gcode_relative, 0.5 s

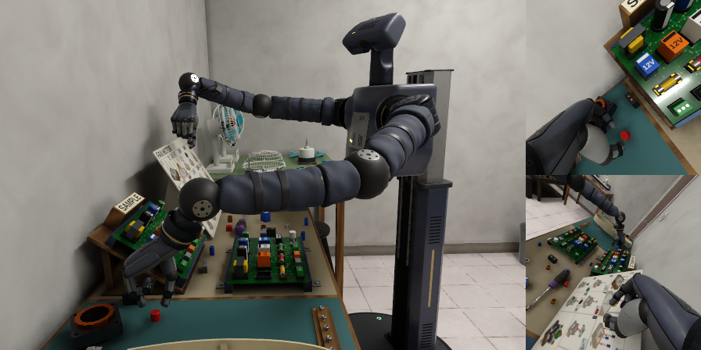R 646 -102 262, 0 0 -100, 18 98 0, 8, tips 15 31 124, 15 63 126, 7 44 74, -10 40 66, -21 39 59. L 712 453 44, 0 0 -100, -98 18 0, 15, tips 15 -26 124, 15 -67 125, 7 -44 74, -10 -40 66, -21 -39 60. Base. Camera 593 1065 401, -15 -97 -21, -99 16 -3

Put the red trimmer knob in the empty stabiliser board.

T2 G91 G1 X1.0 Y-1.1 Z-8.8 A0.0 B0.0 C0.0 S15.3
